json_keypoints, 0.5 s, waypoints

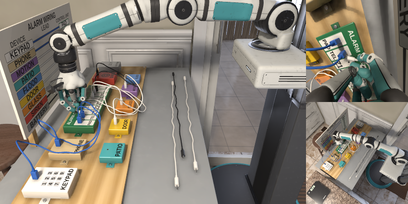R 787 152 905, -4 3 -100, 27 -96 -4, 21, tips 0 32 87, 13 -4 146, -5 -9 126, -8 11 147, 18 5 103. Base. Camera 459 944 1377, 4 -87 -49, -100 -4 -1
{"arm": {"points": [792.0, 148.3, 1024.7, 781.2, 171.8, 905.7, 792.5, 132.1, 904.0], "thumb": [0.0, 32.1, 87.5], "index": [13.3, -4.2, 146.4], "middle": [-4.9, -8.8, 126.0], "ring": [-8.1, 11.2, 146.5], "little": [18.0, 4.7, 103.3]}, "base": [0.0, 0.0, 0.000]}

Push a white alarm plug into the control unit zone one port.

{"arm": {"points": [791.1, 147.5, 1013.8, 779.8, 173.9, 895.0, 792.6, 128.8, 893.0], "thumb": [0.0, 27.8, 100.1], "index": [14.0, -5.1, 147.1], "middle": [-12.4, -17.0, 111.1], "ring": [-8.5, 12.1, 146.8], "little": [19.8, 6.4, 93.3]}}
